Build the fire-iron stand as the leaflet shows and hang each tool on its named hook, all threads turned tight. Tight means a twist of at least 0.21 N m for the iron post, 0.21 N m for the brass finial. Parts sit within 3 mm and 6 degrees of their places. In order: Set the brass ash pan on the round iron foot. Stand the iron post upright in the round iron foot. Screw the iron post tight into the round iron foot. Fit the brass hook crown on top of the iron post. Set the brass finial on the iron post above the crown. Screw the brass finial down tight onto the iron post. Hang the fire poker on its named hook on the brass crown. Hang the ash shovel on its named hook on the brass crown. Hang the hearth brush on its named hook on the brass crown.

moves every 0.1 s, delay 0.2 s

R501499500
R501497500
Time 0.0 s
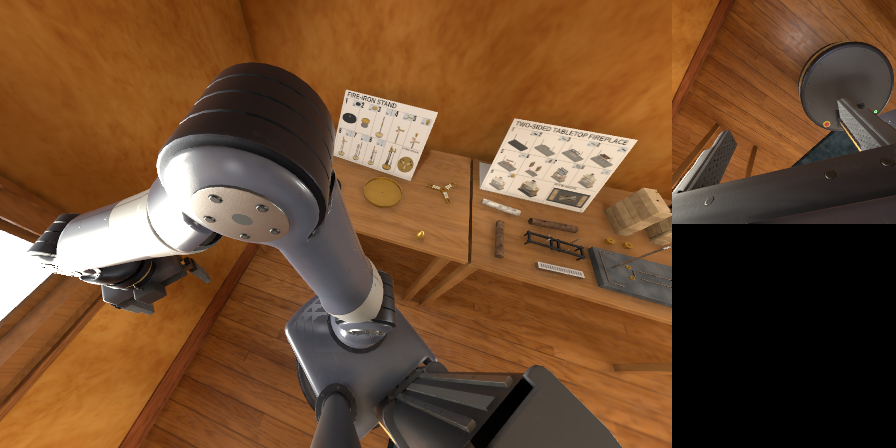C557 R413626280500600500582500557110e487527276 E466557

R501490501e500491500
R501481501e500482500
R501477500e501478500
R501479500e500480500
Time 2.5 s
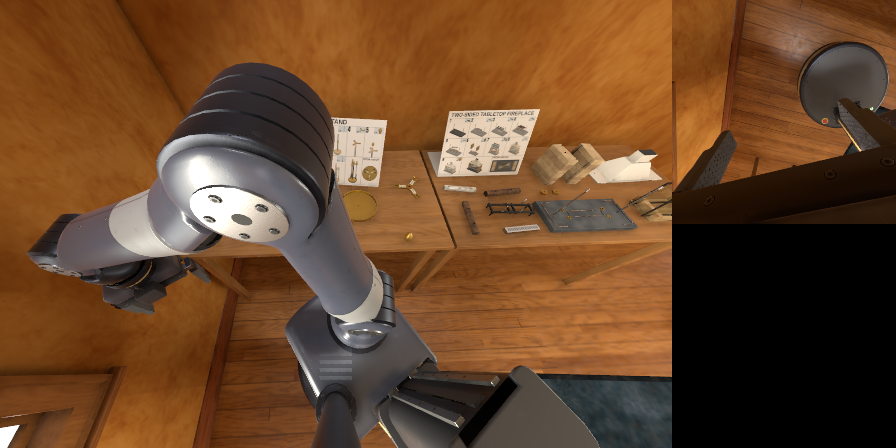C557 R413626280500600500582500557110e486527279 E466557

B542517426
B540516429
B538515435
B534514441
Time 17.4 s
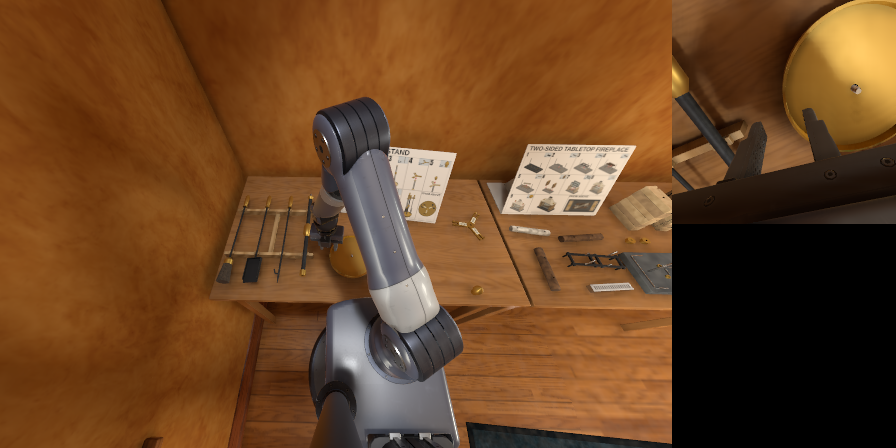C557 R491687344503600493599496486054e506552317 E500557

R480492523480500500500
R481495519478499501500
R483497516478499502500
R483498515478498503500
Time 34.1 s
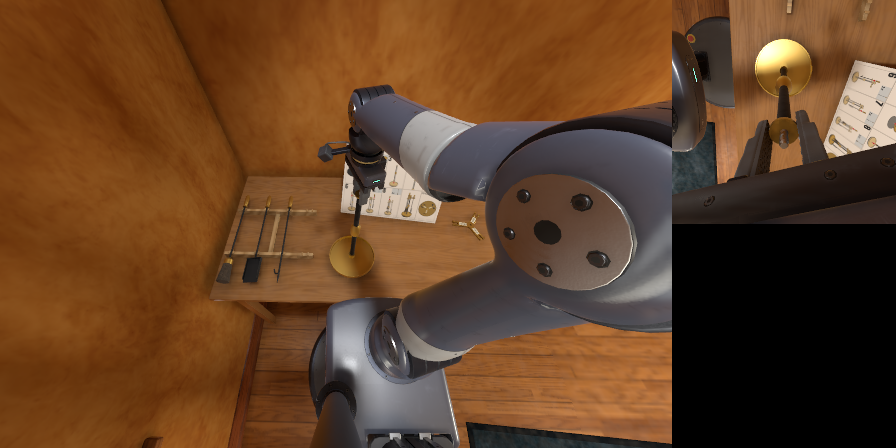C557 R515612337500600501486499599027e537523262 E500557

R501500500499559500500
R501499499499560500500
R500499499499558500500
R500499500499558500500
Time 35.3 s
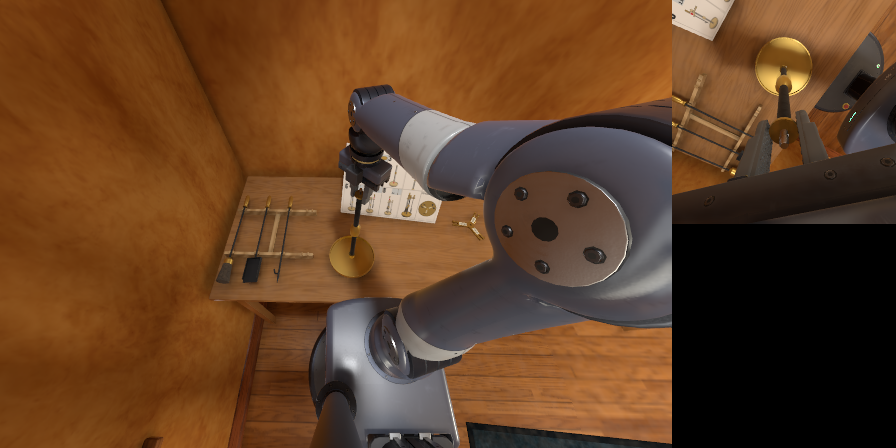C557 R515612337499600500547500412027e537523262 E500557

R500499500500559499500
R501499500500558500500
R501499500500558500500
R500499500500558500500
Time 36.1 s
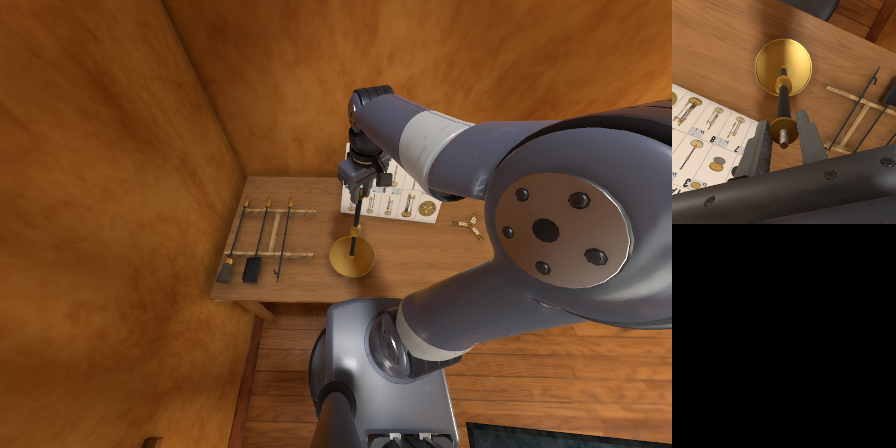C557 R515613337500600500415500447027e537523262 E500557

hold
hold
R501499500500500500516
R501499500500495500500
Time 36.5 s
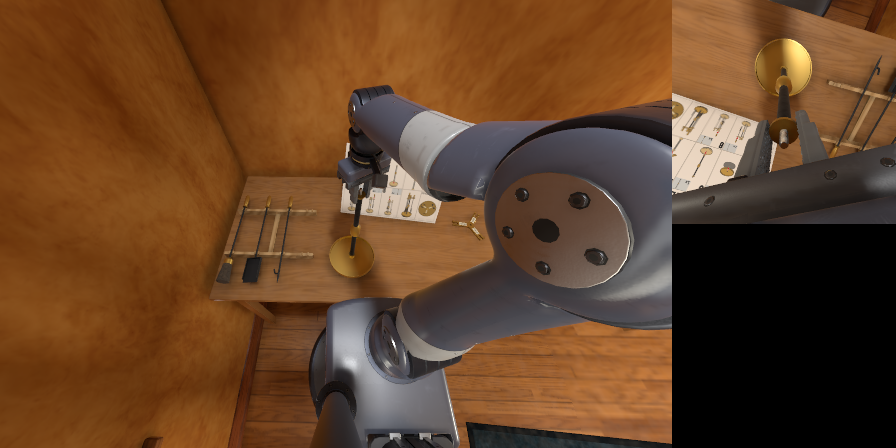C557 R515613337500600500414500449027e537523262 E500557

R501499499500475500500
R500500499500453500500
R500500499500443500500
R501500500500442500500
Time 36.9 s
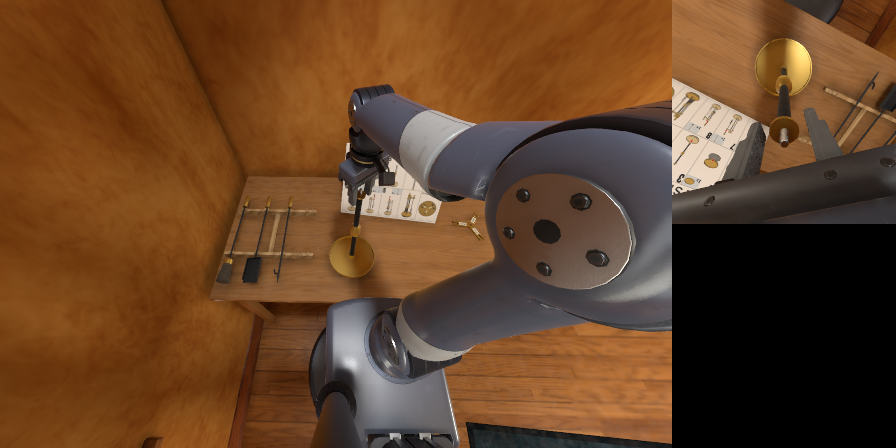C557 R515612337500600500447500415043e537523262 E500557

R501499500500441501500
R501499500500441501500
R501500499500442500500
R501500499500442500500
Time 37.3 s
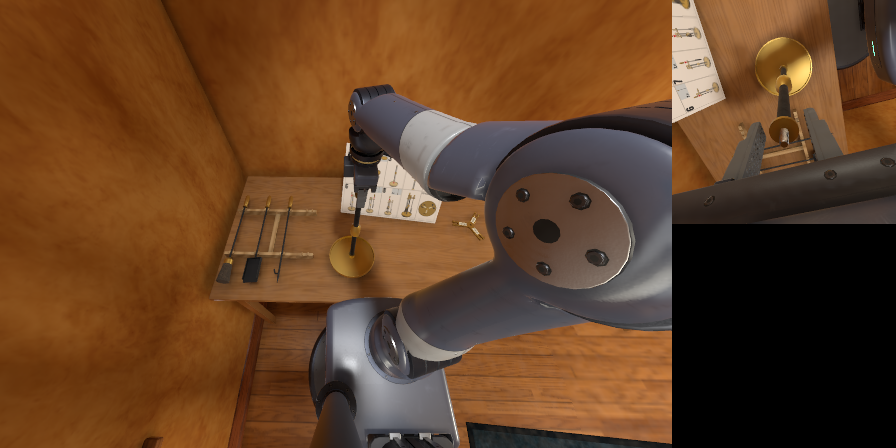C557 R515612337499600500522500402043e537523262 E500557

R501500500500441500500
R501500500500442500500
R500500500500441500500
R500499500500442500500
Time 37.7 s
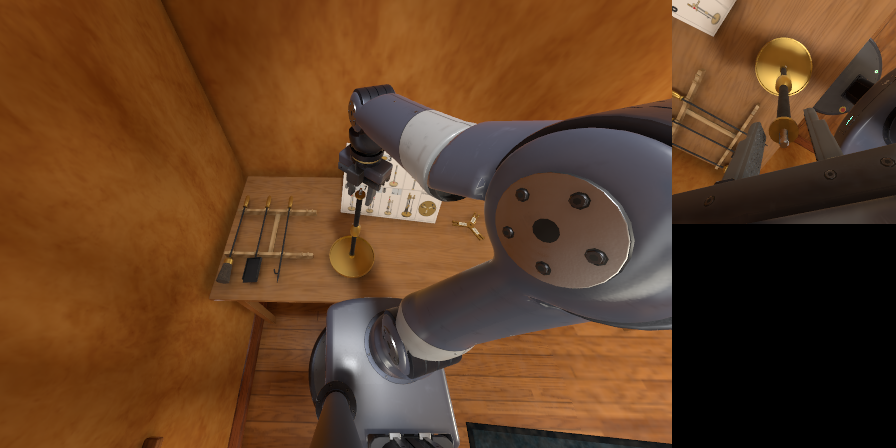C557 R515612337500600500590500456043e537523262 E500557

R501499500500442501500
R501500499500442501500
R501500499500442500500
R501500500500441500500
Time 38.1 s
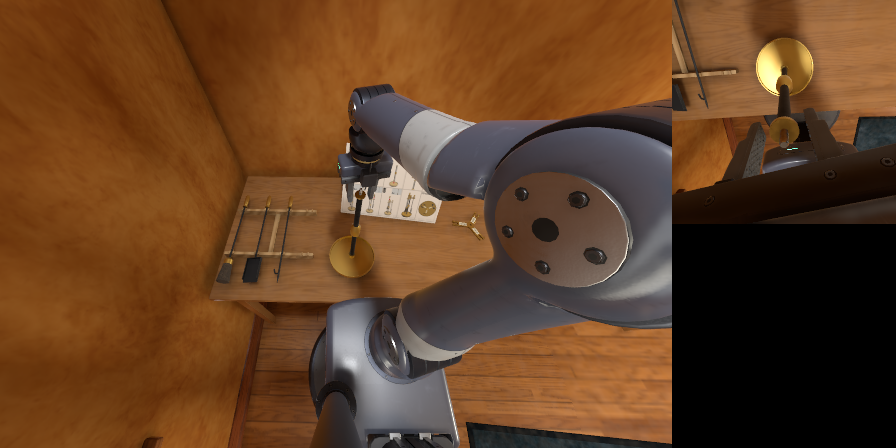C557 R515612337499600500591501541043e537523262 E500557

R500500500500442500500
R500500500500441500500
R501499500500442500500
R501499500500442501500
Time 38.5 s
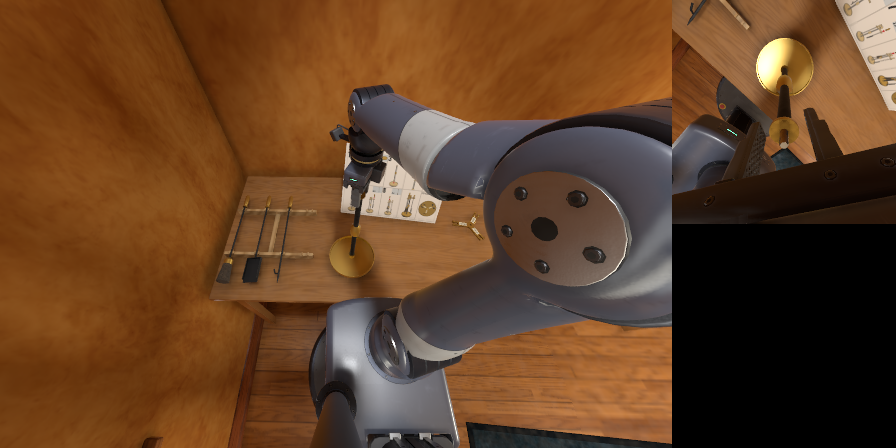C557 R515612337500600500525500597043e537523262 E500557

R501500500500440501500
R501500500501441500500
R501500499501442500500
R500499499500441500500
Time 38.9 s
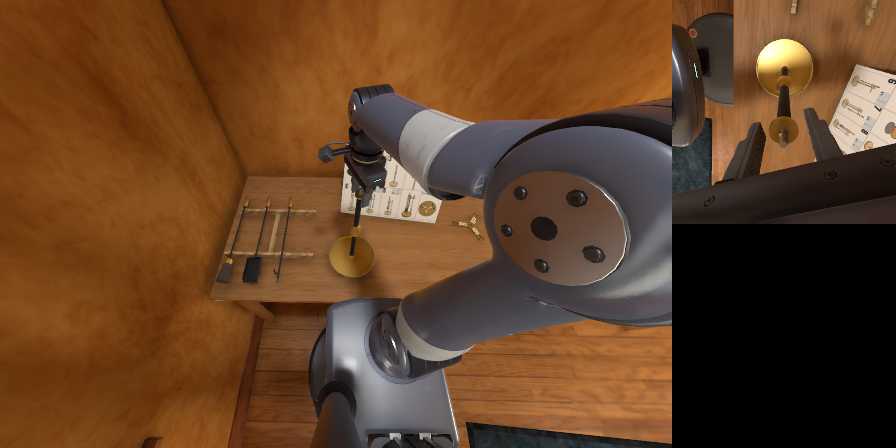C557 R515612337500600500433500574043e537523262 E500557

R500499500500440500500
R501500500500446501474
R501500499500466501500
R501500500500487500500
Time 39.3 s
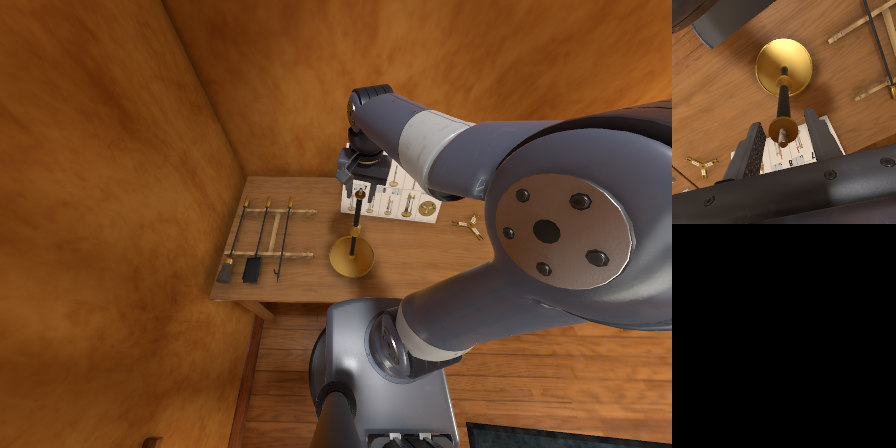C557 R515612337500600500400500502038e537523262 E500557

hold
R501500500500504500500
R501500500500525500500
R500500500500547500500
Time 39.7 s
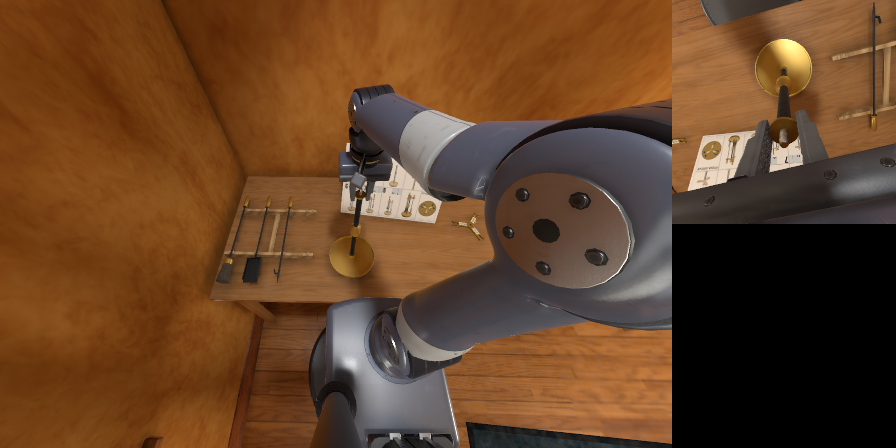C557 R515612337500600500400500498027e537523262 E500557

R501500500500556500500
R501500500500559500500
R501500500499559499500
R501500500499559499500
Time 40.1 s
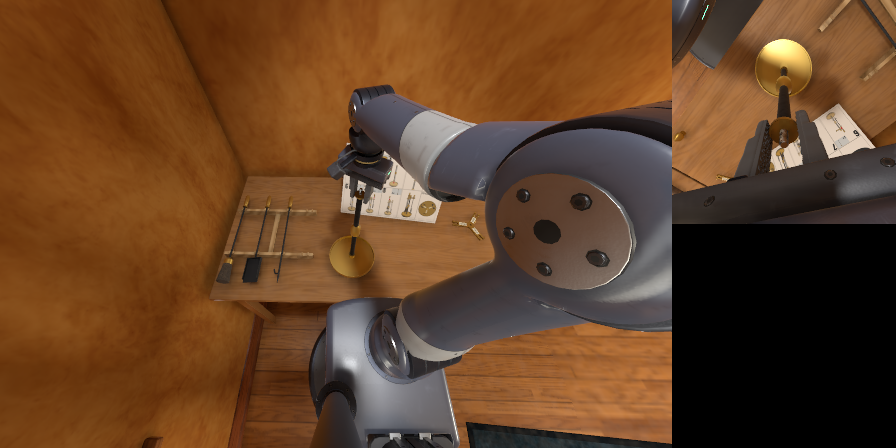C557 R515612337500600500428499569027e537523262 E500557

R501499499499559500500
R501499499499559500500
R501499500499559499500
R501499499499559499500
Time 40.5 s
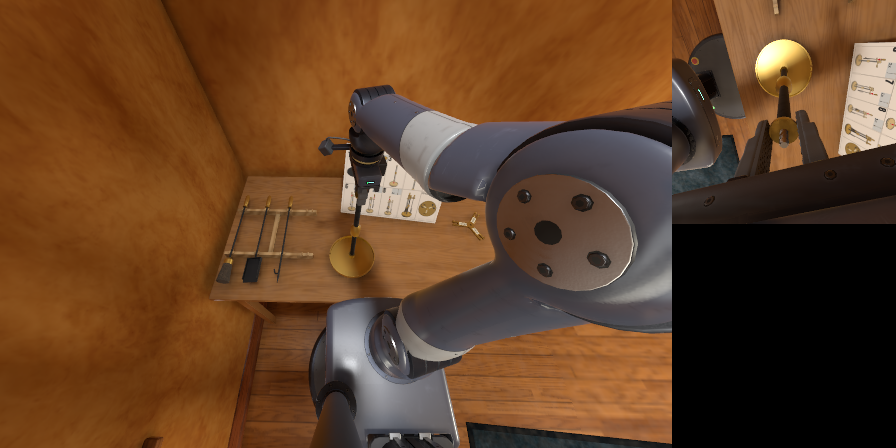C557 R515612337499600501509500600027e537523262 E500557

R501499499499560500500
R501499499499559500500
R500499499499558500500
R500499499500558500500
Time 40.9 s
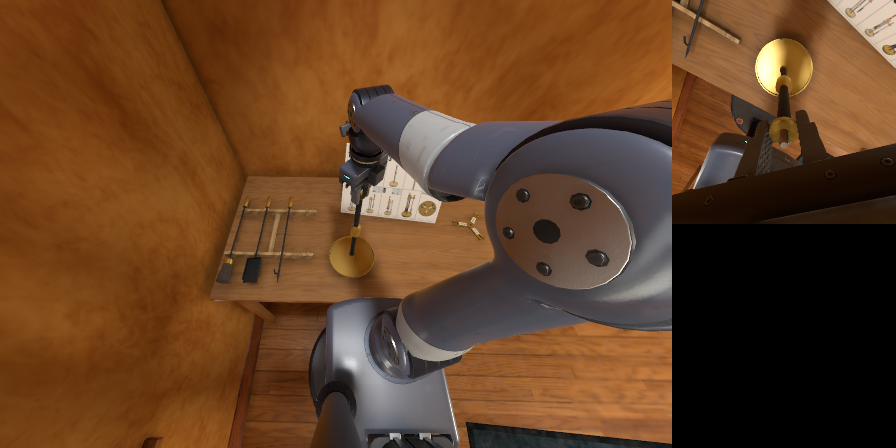C557 R515612337500600500589500545027e537523262 E500557

R501499500500558500500
R501499500500558500500
R500499499500560500500
R501499499500559500500
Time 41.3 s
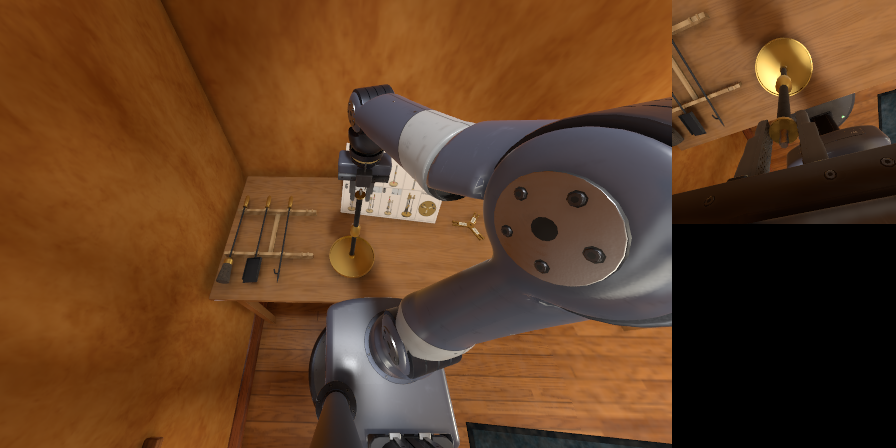C557 R515612337500600500595500470027e537523262 E500557

R501499500500559500500
R500499500500560500500
R500499499500560500500
R501499499500560500500
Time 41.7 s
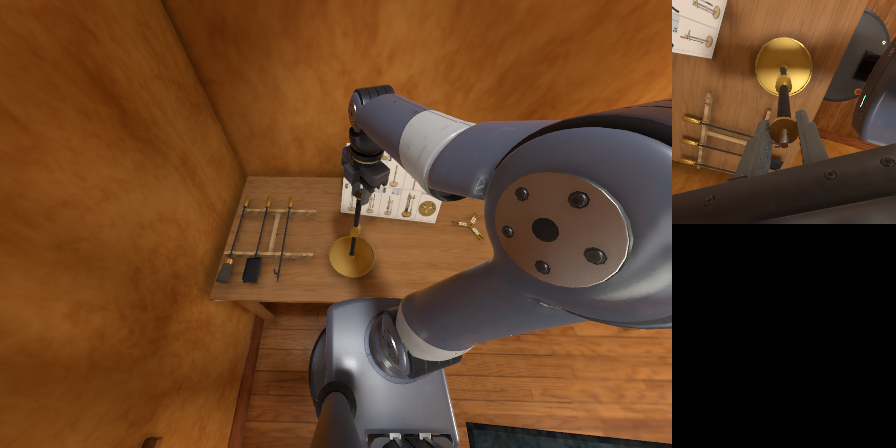C557 R515613337499600500525500403027e537523262 E500557

R501499500499558500500
R500499500499558499500
R500499499499559499500
R500499500500555500500
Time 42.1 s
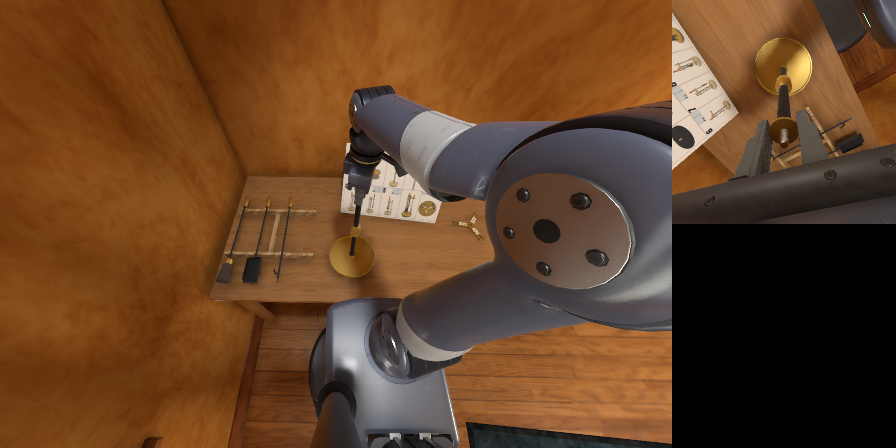C557 R515613337500600500450500413027e537523262 E500557

R500499500500534500500
R501499500500513500500
hold
hold
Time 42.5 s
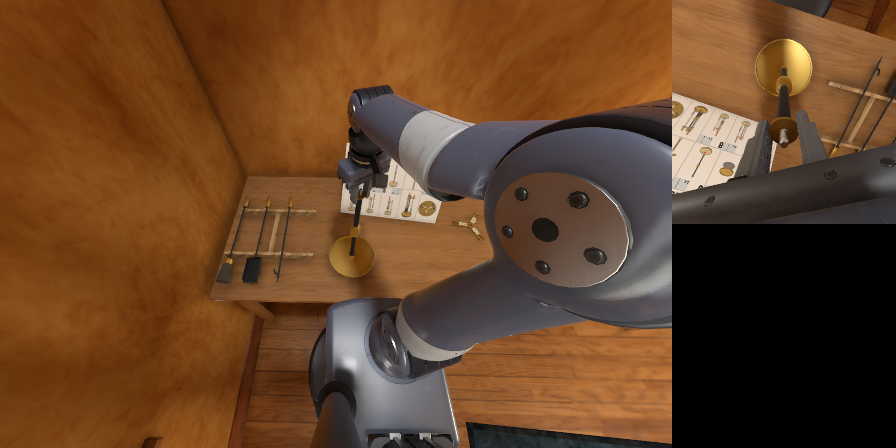C557 R515613337500600500413500450027e537523262 E500557

hold
hold
R501498500
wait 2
R501498500500499500516
R501498500500495500500
R501498500500475500500
R500499499500453500500
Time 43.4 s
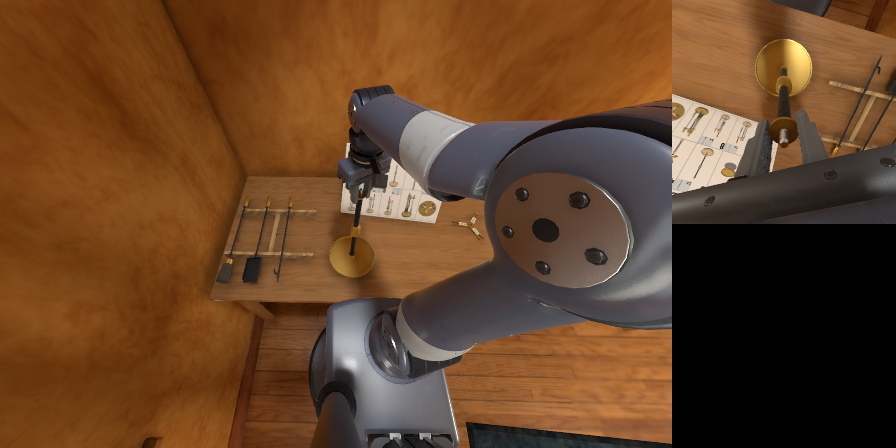C557 R515612337500600500418500443040e537523262 E500557

R500500499500443501500
R501500500500442501500
R501500500500441500500
R501500500500441500500
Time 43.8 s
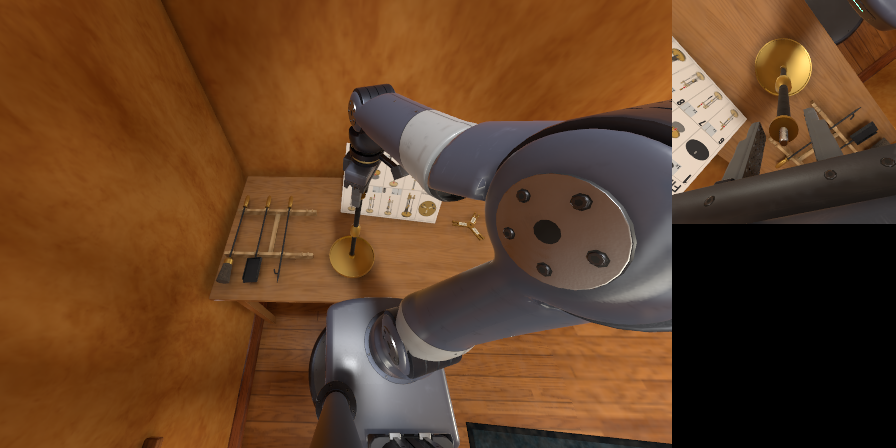C557 R515612337499600500477500403043e537523262 E500557

R501500499500442500500
R501499499500442500500
R500499500500442501500
R500500500500441501500
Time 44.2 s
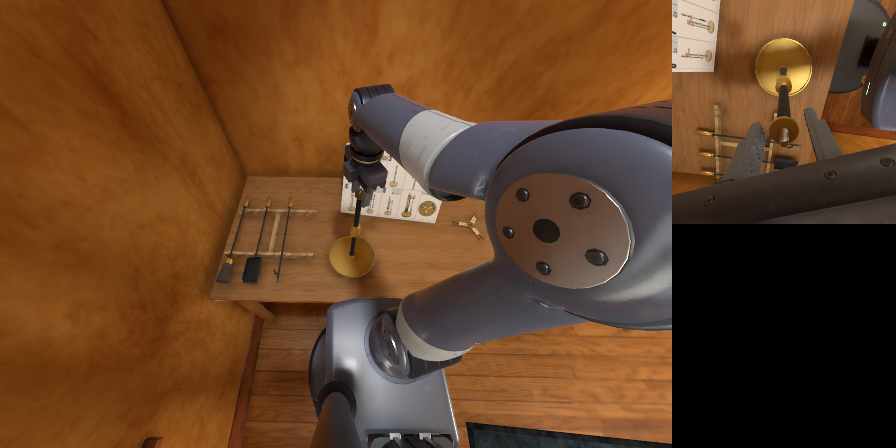C557 R515612337500600500561500421043e537523262 E500557

R501500500500441500500
R501500500500441500500
R501500500500441500500
R501499500500442500500
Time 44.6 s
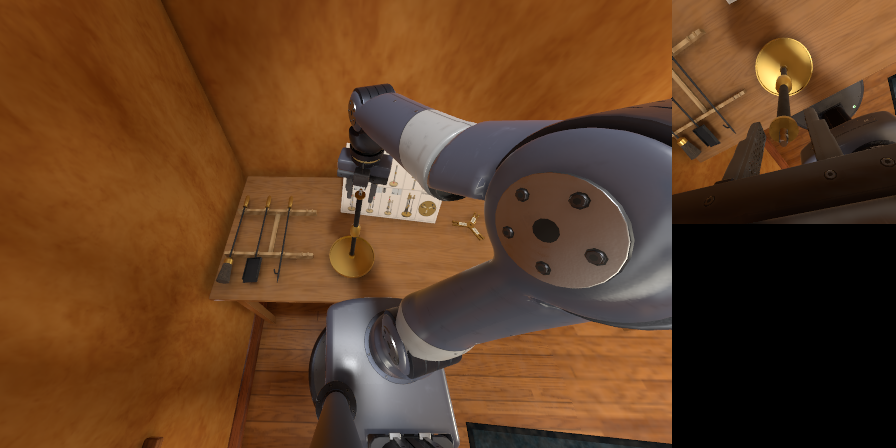C557 R515612337500600500600500498043e537523262 E500557

R500499499500441500500
R500500499500442501500
R501500500500442501500
R501500500500442500500
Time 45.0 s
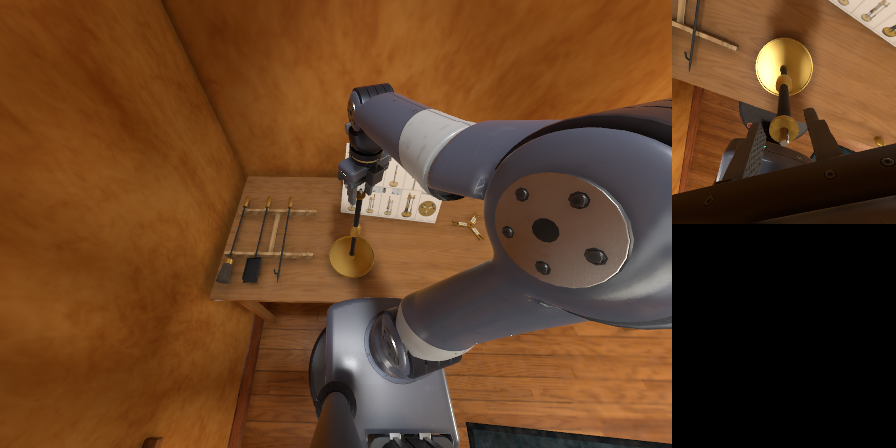C557 R515612337500600500564500577043e537523262 E500557

R501500500500441500500
R501500500500442500500
R501499500500441501500
R500499499500442501500
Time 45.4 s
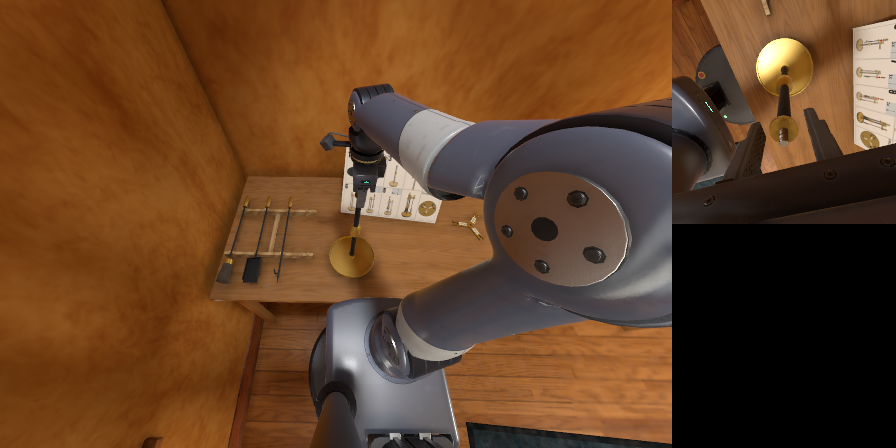C557 R515612337500600500470500595043e537523262 E500557

R500500500501442500500
R501500500501441500500
R501499499500441500500
R501499499500446500474
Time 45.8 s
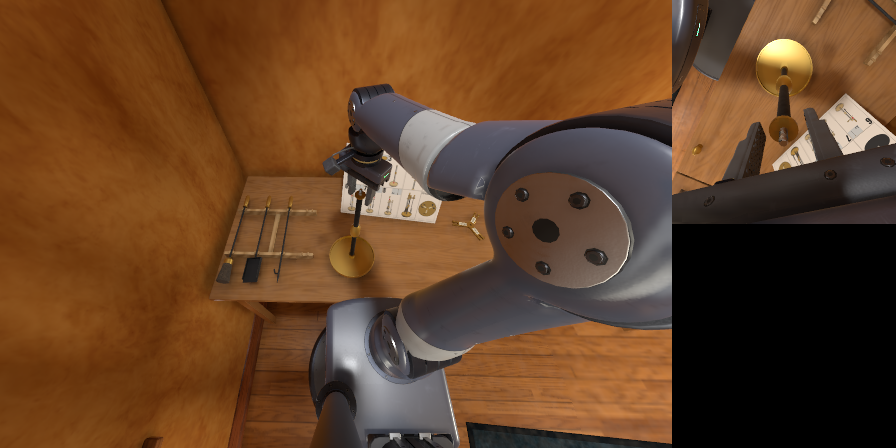C557 R515612337500600500407500538043e537523262 E500557

R500500500500465501500
R501500500500487501500
R501500500
R501500500500504500500
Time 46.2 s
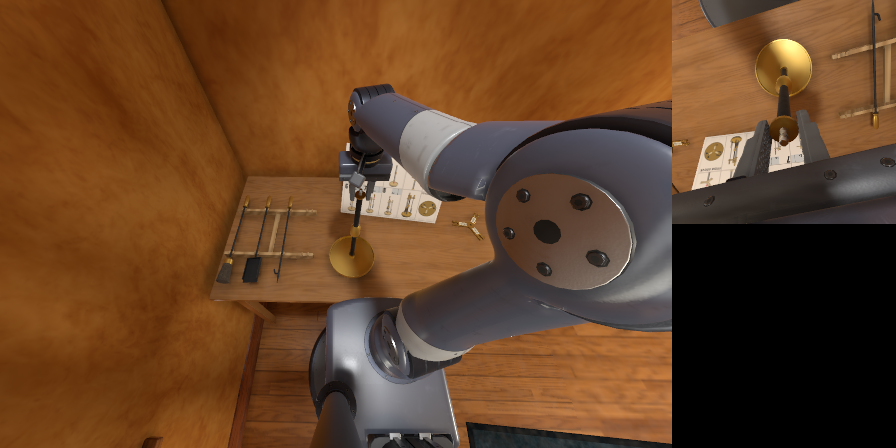C557 R515612337500600500400500496027e537523262 E500557

R501500500500525500500
R501500500500547500500
R501500500500557499500
R501500500500559499500
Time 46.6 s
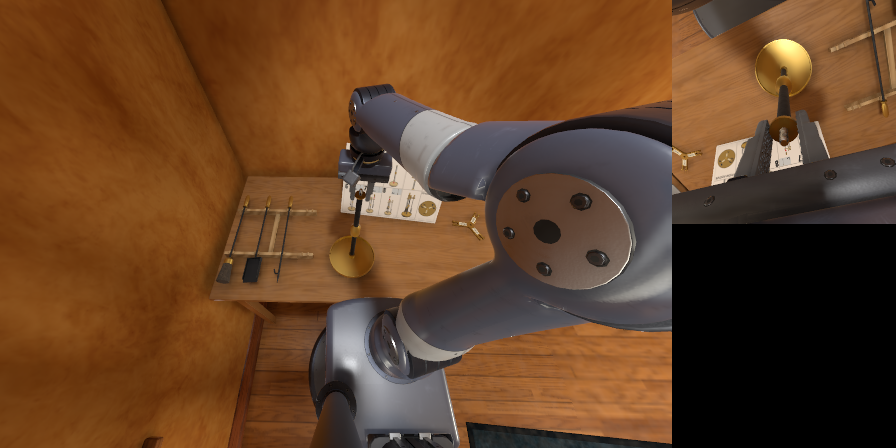C557 R515612337499600500405499532027e537523262 E500557

R501500500499560499500
R501500500499559500500
R501500499499559500500
R501499500499558499500
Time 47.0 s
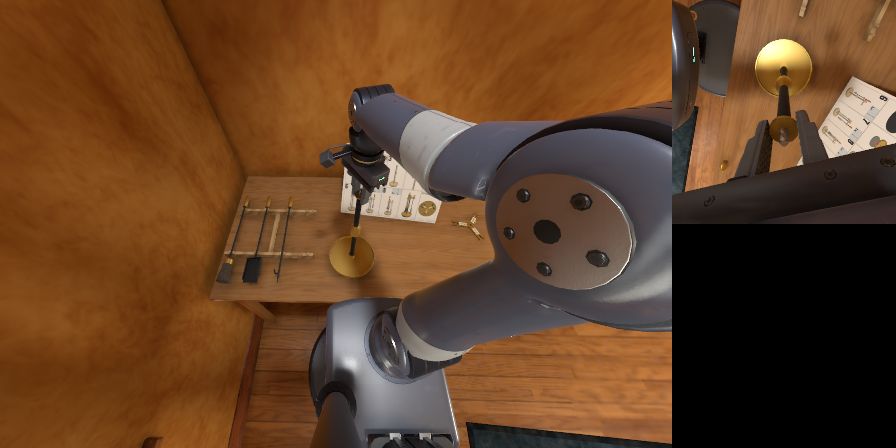C557 R515612337499600500466499594027e537523262 E500557

R501499500499560499500
R501499499499559500500
R501499499499559500500
R501499500499558500500
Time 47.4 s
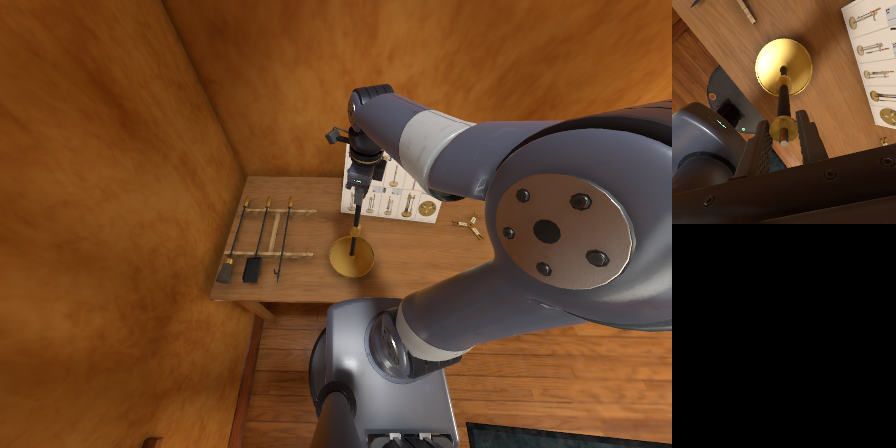C557 R515612337500600500552500585027e537523262 E500557

R501499500500558500500
R501499499500559500500
R501499500500559500500
R501499500500558500500
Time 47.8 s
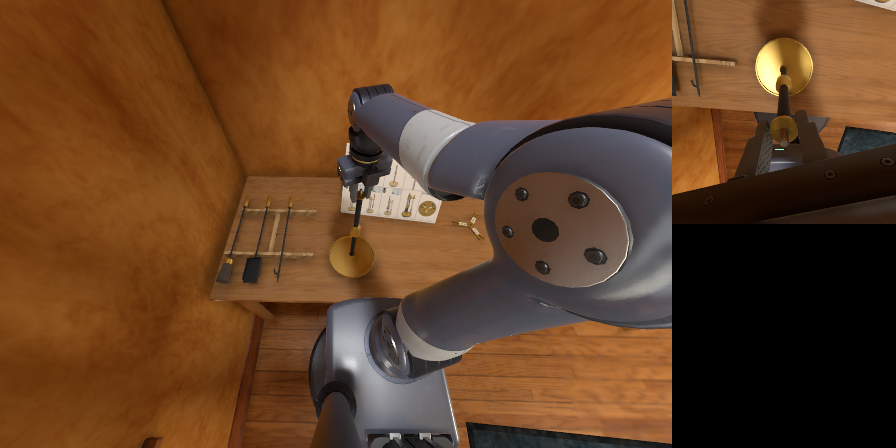C557 R515612337500600500600500502027e537523262 E500557

R501499500500558500500
R501499500500558500500
R501499500500558500500
R501499500500559500500
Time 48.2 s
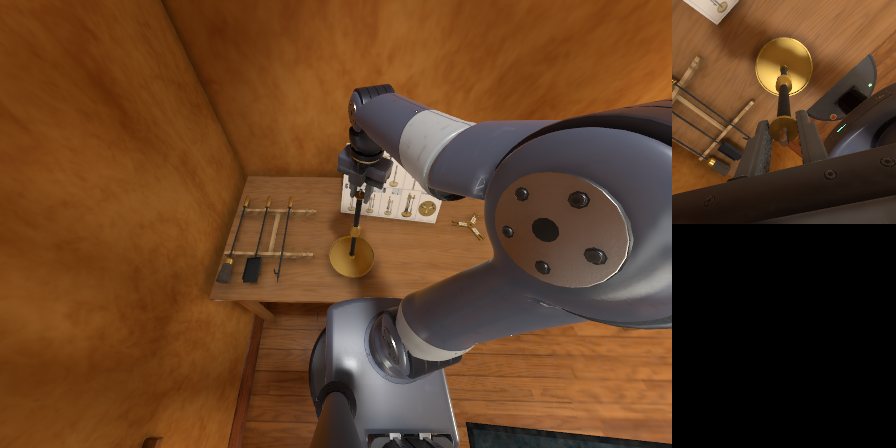C557 R515612337499600500573500432027e537523262 E500557

R501499500500560500500
R501499500499560500500
R501499500499560499500
R501499500499558499500
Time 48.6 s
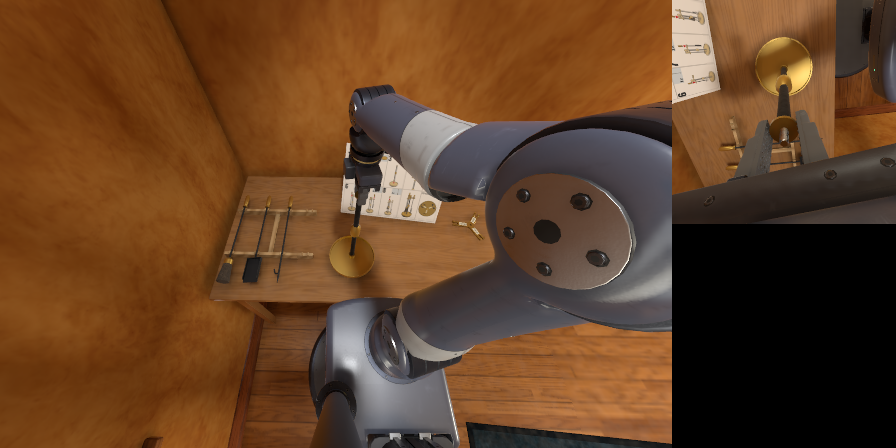C557 R515612337499600500492500400027e537523262 E500557

R501499500500559500500
R501499500500555500500
R501499500500534500500
R501499500500512500500
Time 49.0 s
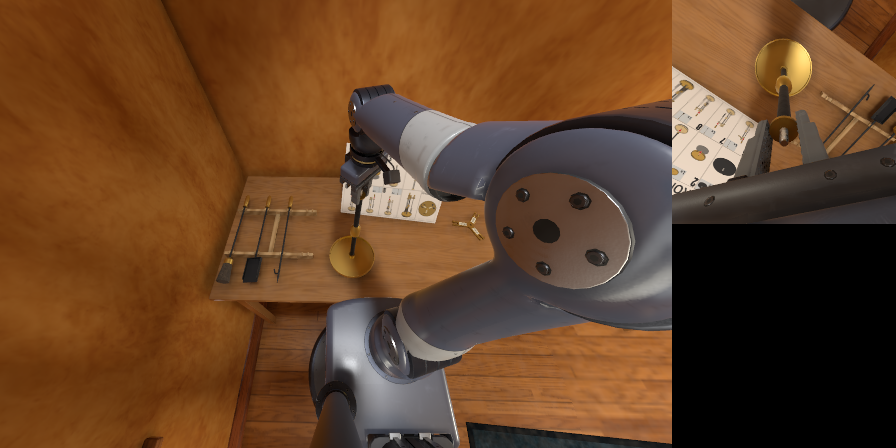C557 R515612337500600500419500441027e537523262 E500557

R501499500500502500500
hold
R501499500500500500516
hold
R501499500500495500500
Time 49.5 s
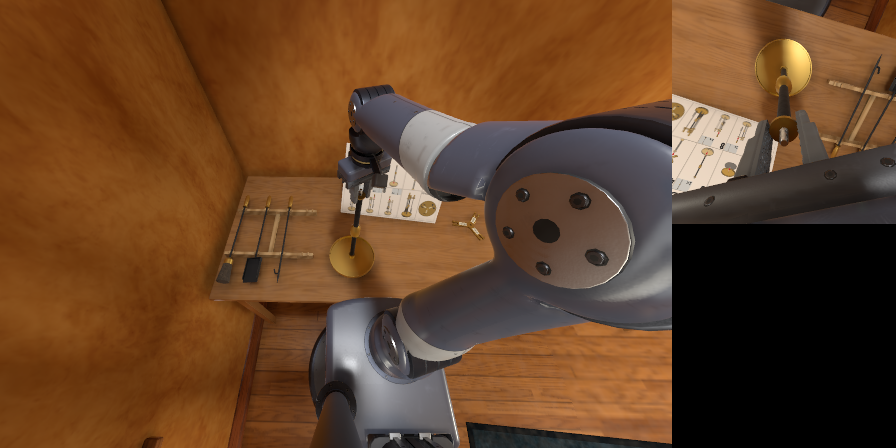C557 R515612337500600500413500450030e537523262 E500557

R501499499500475500500
R500500499500454500500
R500500499500444500500
R501500500500442501500
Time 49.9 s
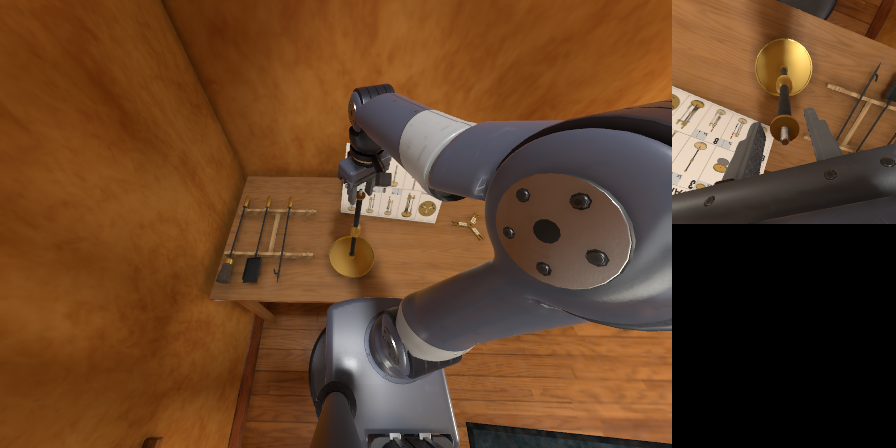C557 R515612337500600500437500422043e537523262 E500557

R501500500500440501500
R501500500500441500500
R501499500500442500500
R500499500500441500500
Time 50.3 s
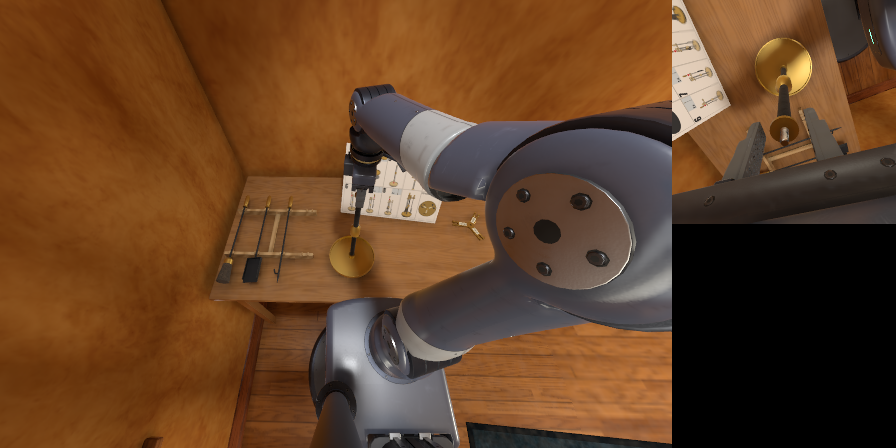C557 R515612337499600500510500400043e537523262 E500557

R500500499500441500500
R501500499500441500500
R501500500500442501500
R501500500500442501500
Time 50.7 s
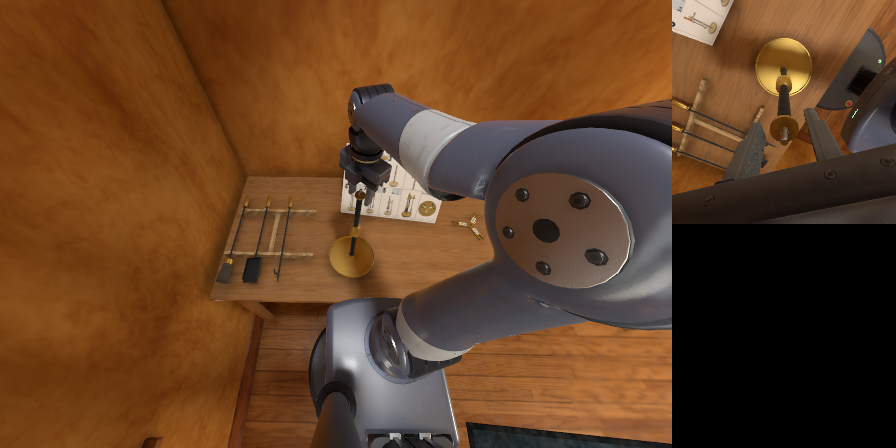C557 R515612337500600500584500446043e537523262 E500557

R501499500500443500500
R501499500500441500500
R500500500500441500500
R500500500500442500500
